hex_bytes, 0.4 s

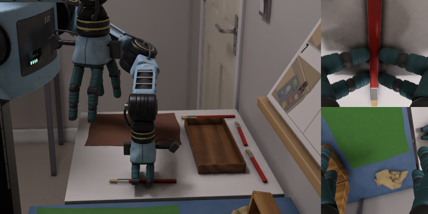R -120 355 911, 0 100 0, 27 0 96, 112, tips 19 -66 131, 19 66 131, -19 66 131, -19 -66 131. L -39 686 1161, 0 100 0, 0 0 -100, 9, tips 19 12 108, 19 -13 108, -19 -13 108, -19 12 108. Base. Camera 678, 0 37 93, 100 -1 0

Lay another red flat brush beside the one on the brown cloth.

8008008008008008000008008008008008008008008008008008008008087FB702800800800F5D8008008008008008008007F480B800800800800800800
